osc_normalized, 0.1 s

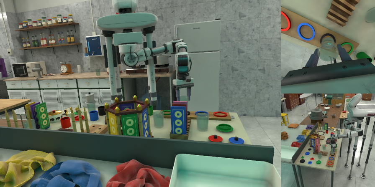R 517 309 104, -1 0 -100, 34 -94 0, 58. Base. Camera 1581 83 416, -97 -2 -24, 0 100 -8

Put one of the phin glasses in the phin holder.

[-0.001, 0.004, -0.053, 0.000, 0.000, 0.000, 0.03, 0.000, 0.000, 0.000]
